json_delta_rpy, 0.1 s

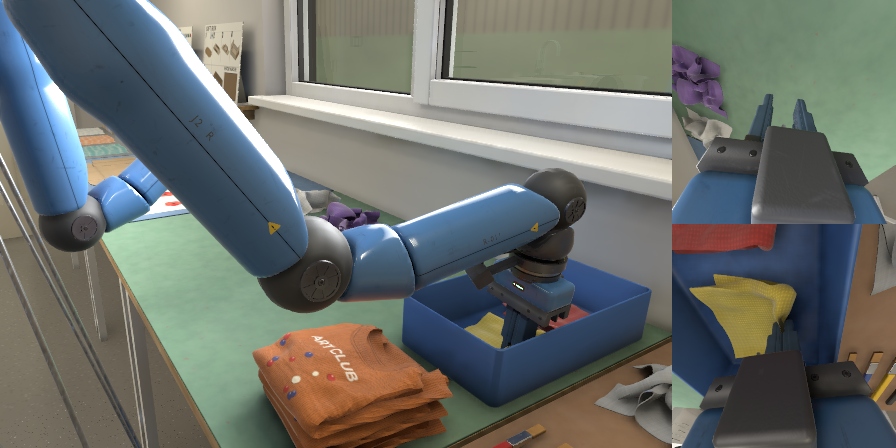R 595 -276 812, 0 12 -99, 1 -99 -12, 4. L 464 297 876, 31 0 -95, -95 0 -31, 31. Base. Camera 41 -688 1209, 51 80 -32, 84 -54 0

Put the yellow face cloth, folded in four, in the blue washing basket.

{"right": {"grip": 0.09}}
